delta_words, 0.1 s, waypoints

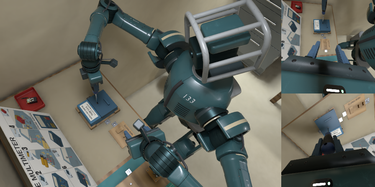R -122 758 495, 1 100 -1, 41 -1 -91, 33. L 48 674 261, -30 71 64, 91 0 42, 52. Base. Camera 970, 8 85 52, 100 -10 0

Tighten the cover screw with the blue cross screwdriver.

R right 1 down 4 near 2 cw 43 tipright 1 close 33 L right 0 tipaway 0 B500500500
